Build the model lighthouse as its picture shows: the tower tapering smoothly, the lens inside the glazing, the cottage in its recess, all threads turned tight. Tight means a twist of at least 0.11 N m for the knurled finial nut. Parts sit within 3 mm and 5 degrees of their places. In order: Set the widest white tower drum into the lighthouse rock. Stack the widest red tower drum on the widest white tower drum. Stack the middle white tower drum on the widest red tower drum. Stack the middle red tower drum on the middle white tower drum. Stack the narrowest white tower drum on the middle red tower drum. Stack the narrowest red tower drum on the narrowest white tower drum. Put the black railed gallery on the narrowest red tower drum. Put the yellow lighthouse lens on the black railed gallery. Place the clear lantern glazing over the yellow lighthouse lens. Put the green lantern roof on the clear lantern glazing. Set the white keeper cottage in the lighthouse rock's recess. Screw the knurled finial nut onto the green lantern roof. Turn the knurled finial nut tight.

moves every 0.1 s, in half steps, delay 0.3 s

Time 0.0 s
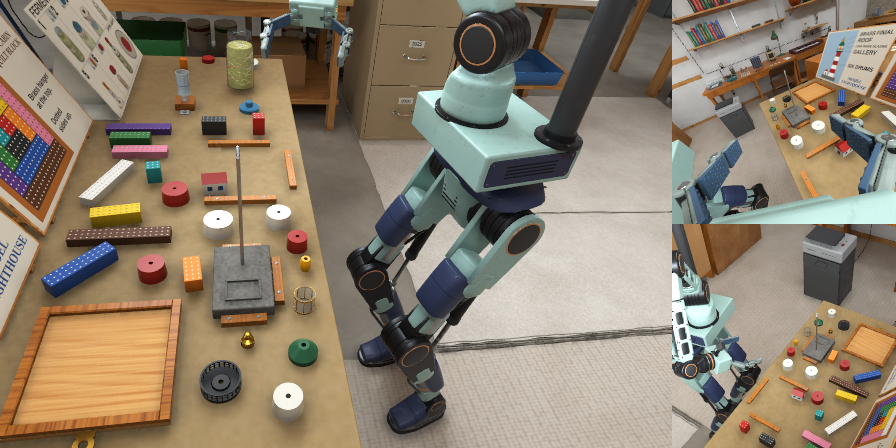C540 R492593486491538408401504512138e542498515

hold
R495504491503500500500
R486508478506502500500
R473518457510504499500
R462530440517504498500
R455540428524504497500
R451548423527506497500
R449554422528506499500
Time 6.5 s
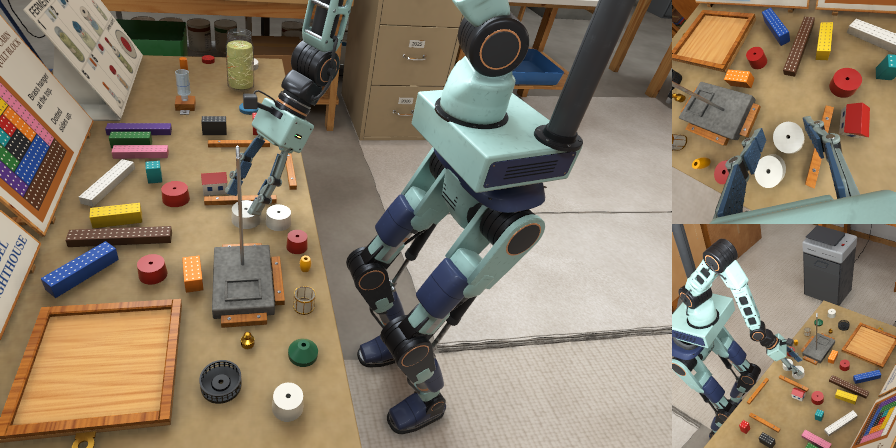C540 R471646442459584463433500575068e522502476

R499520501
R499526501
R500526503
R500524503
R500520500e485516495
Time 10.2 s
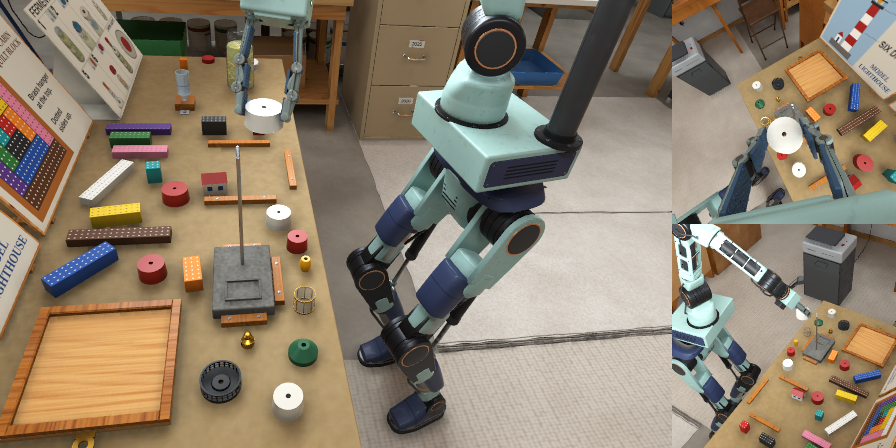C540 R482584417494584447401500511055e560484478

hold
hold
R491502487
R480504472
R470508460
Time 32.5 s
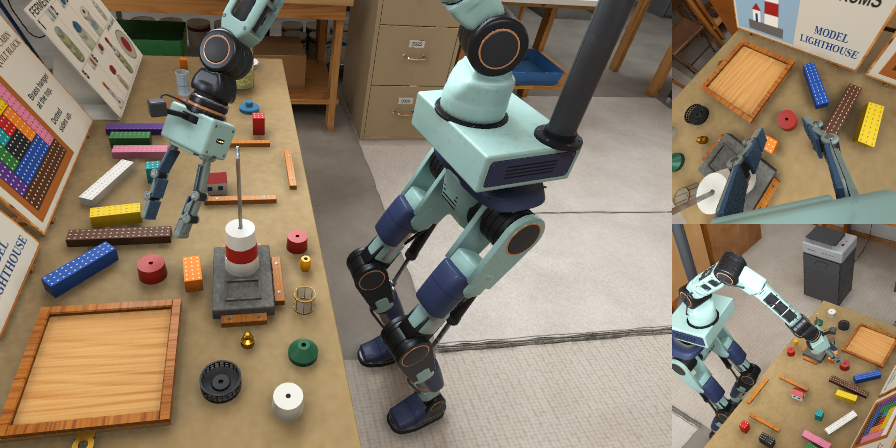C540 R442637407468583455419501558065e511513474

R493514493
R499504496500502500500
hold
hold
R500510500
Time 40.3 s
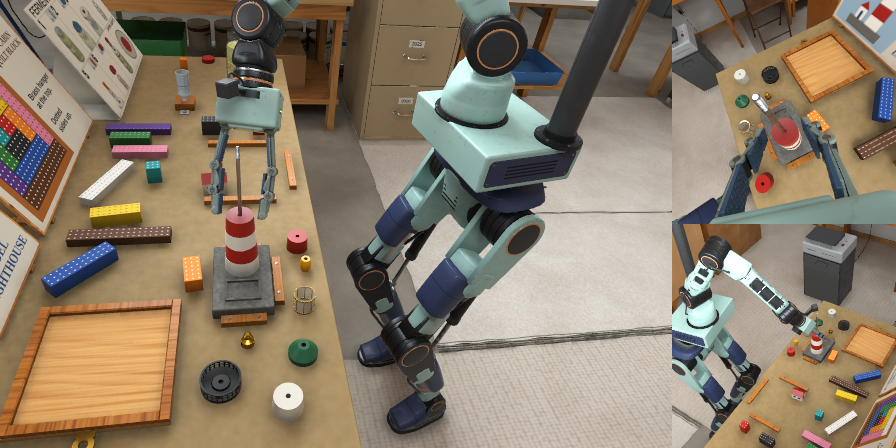C540 R474622406497583444400500505061e526500478

R512462409500476500500
R516482403500478500500
R520502405500480500500
R525520408500484500500
R529536412497488500500
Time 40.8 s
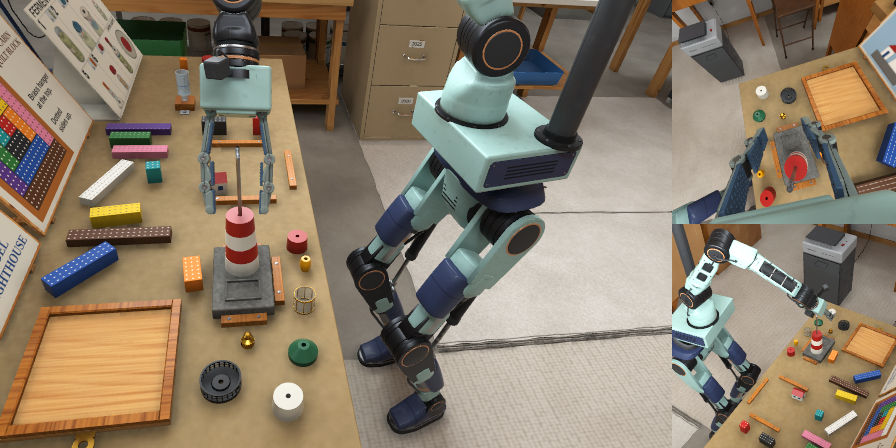C540 R477608385510583446402500482061e527500466

R530552420497492500500
R532562428499494501500
R535568434499496501500
R536572441499496501500
R536578447499496501500
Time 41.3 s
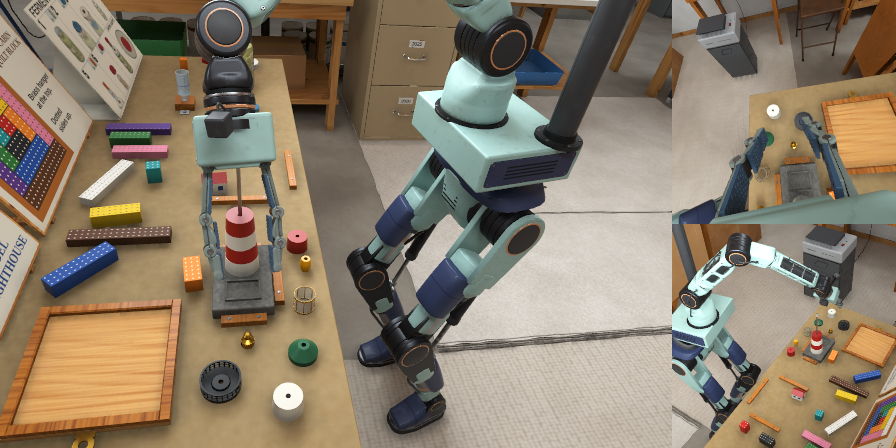C540 R483615363517583448405501470061e521508454

R537578451499496501500e475552463
R535574458499496501500
R529564466500494500500
R521546476
R509528486499498501500
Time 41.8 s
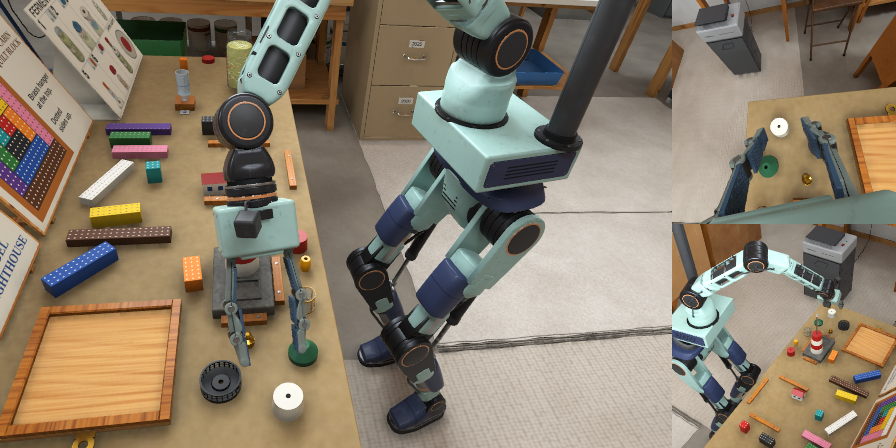C540 R495638346520583449407500464061e514524439

R504512496
hold
hold
hold
R501508501
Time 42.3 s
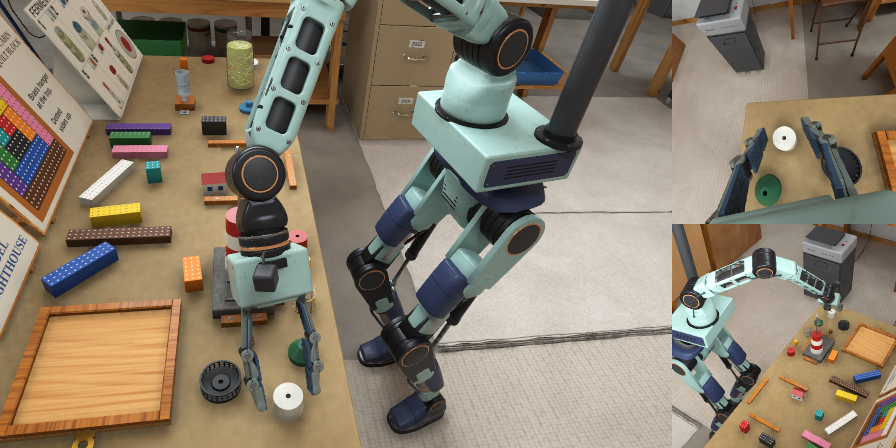C540 R498647341521583449408500462061e513530436

R501518501
R503526503
R503526503
R503522503
R503518503
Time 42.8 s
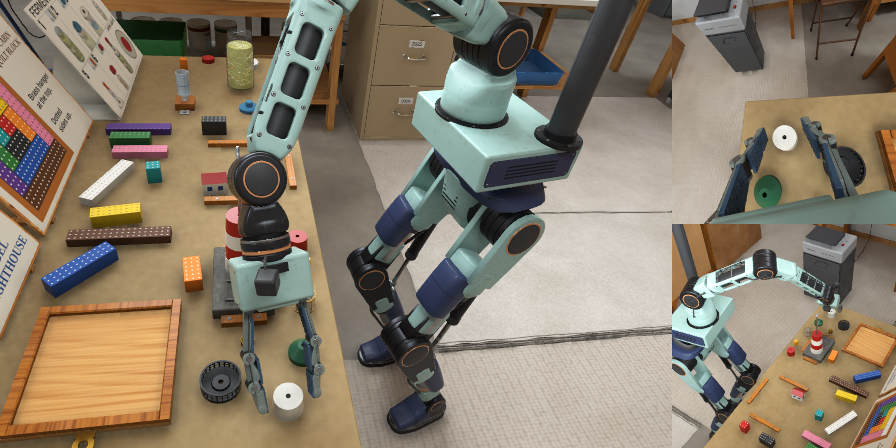C540 R499650341521583449408500462061e512532435

R501512501
hold
hold
R499500501500500500471
hold
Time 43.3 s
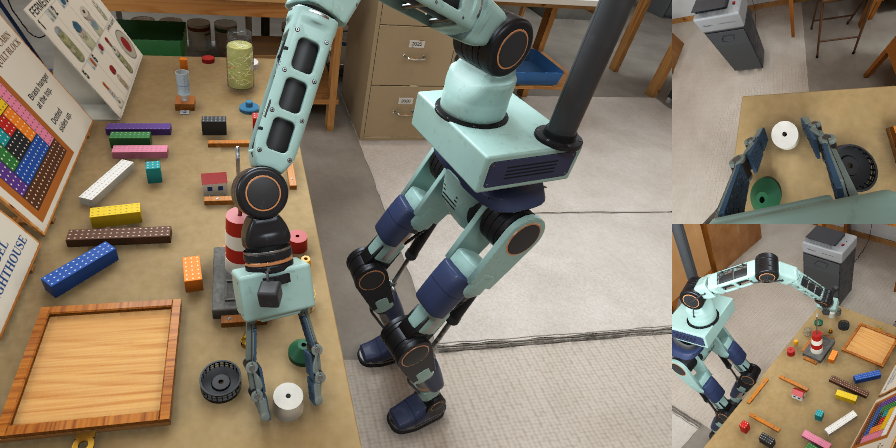C540 R500654342521583449408500462061e510534435

hold
hold
hold
hold
hold
hold
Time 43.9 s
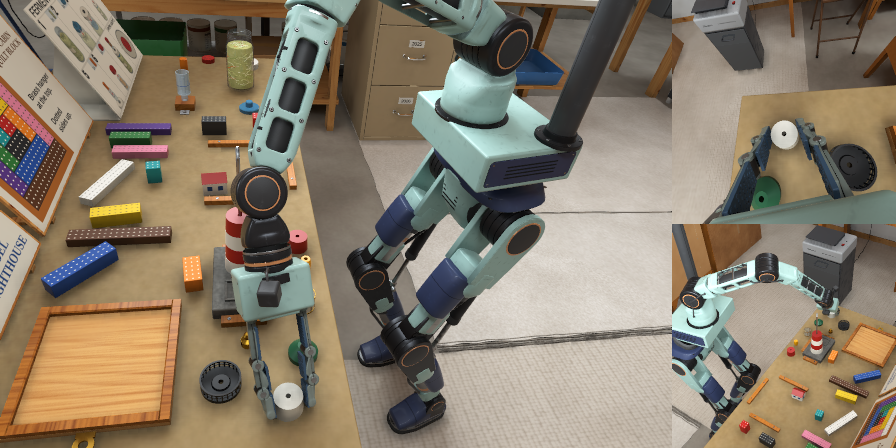C540 R499654342521583449408500462043e510534435

R497484505
R495468515500502500500
R491450529
R488438540501502499500
R484422552501504499500
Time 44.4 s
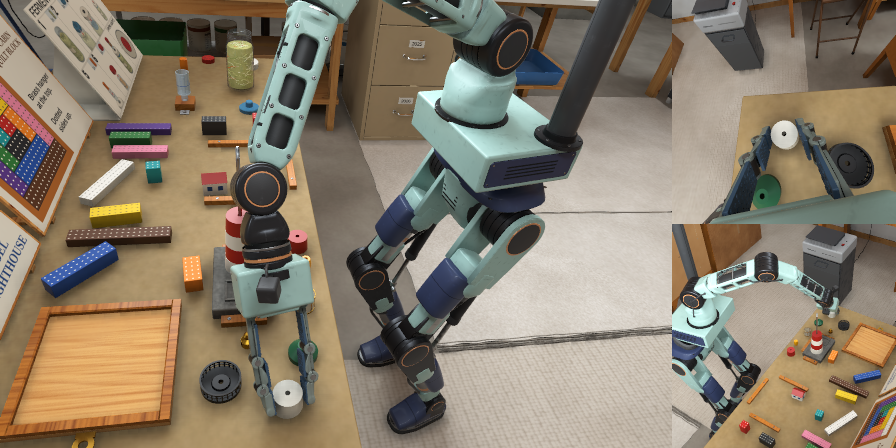C540 R499651344520583449407500462042e511531437

R483414556500506500500
R482408558500506500500
R483410556501508499500
R483408553501510499500
R483408553500514497500
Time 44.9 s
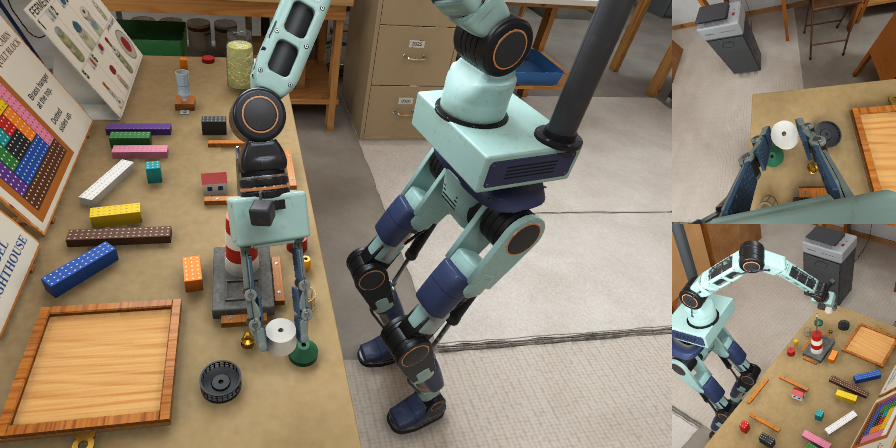C540 R495632356518583448406499467042e515517447

R480408555500516497500
R477412558501518499500
R474420564500522500500
R469426570500522500500
R466436579501520499500
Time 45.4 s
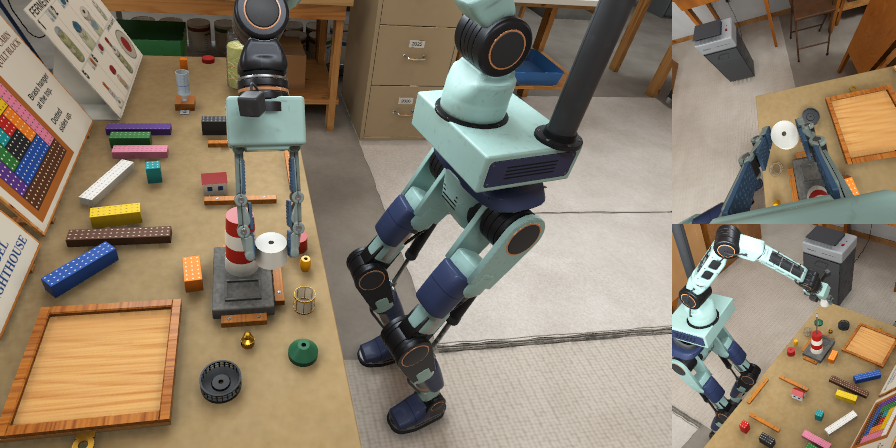C540 R489607371511583446402500479042e529500460

R460446584501520499500
R460458584500516500500
R460470581500514500500
R471484563501510499500
R481496541501506499500
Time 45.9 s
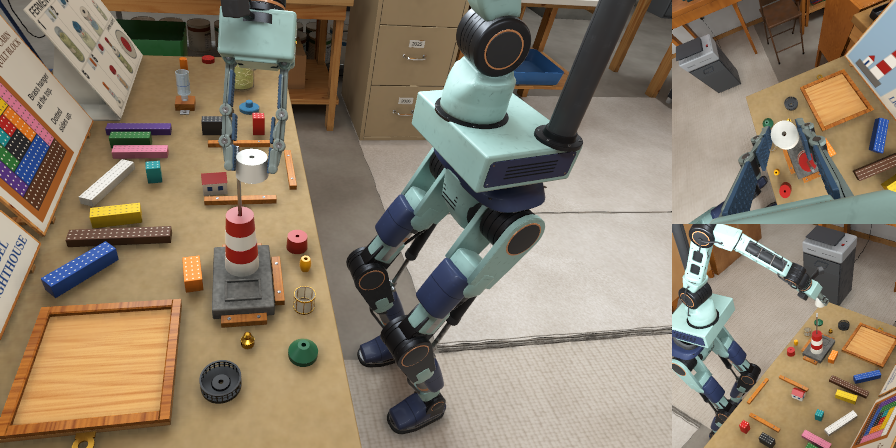C540 R480589392500583445400500500042e545489471

R490500519500504500500
hold
R500500500
hold
R499502499
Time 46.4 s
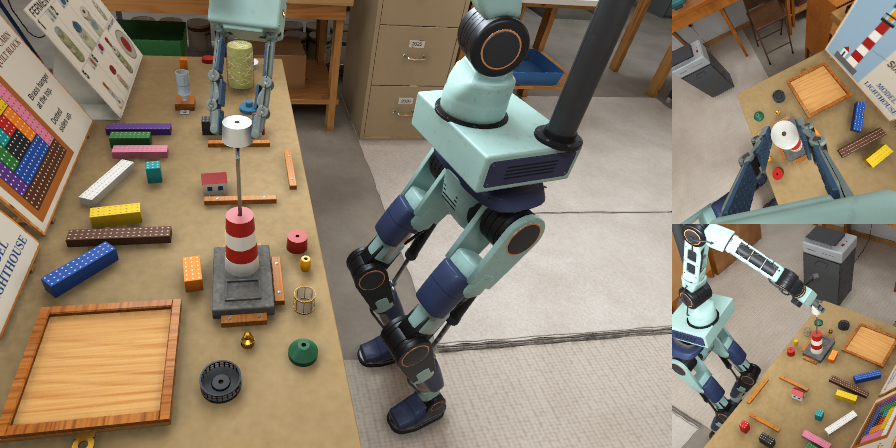C540 R474586405496583445400500507042e549488475

R500510500
R500520500e487504506
R500526500
R499530501
R499546499
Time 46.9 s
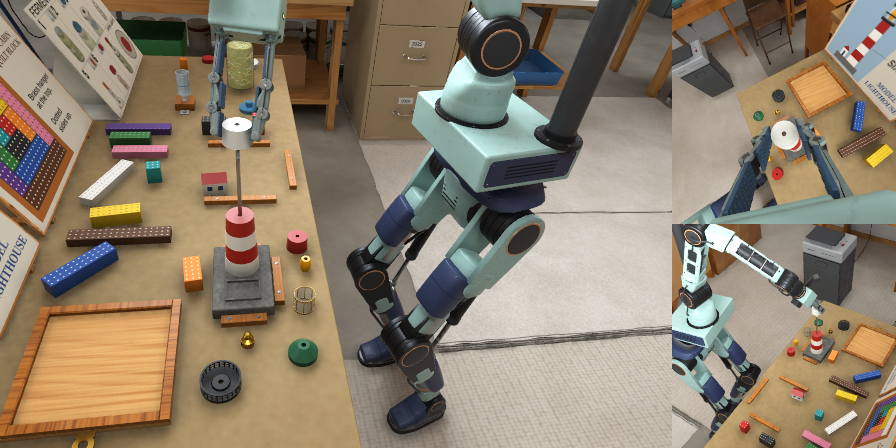C540 R474587404496583445400500507042e548488474

R499564499
R500582500
R500590500
R499586501
R499572501
